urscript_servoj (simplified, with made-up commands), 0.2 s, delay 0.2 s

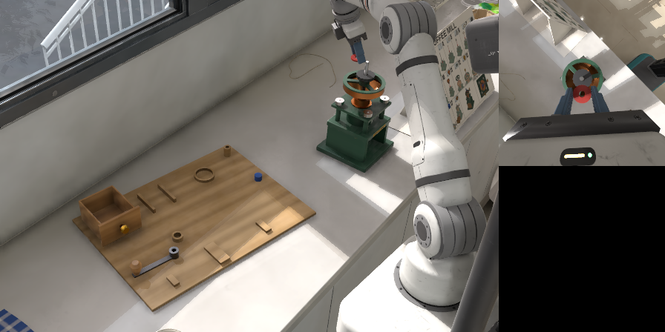R joints 32 41 65 -21 76 -81, 577 -410 327, -20 -29 -94, -82 58 0, 34. Torso joints 536. Base. Camera -281 953 1233, 52 -57 -64, -73 -69 2
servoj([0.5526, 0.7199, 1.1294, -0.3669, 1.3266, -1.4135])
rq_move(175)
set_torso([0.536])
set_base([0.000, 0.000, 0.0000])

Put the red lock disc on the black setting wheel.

servoj([0.5652, 0.7183, 1.1362, -0.3680, 1.3174, -1.4232])
rq_move(255)
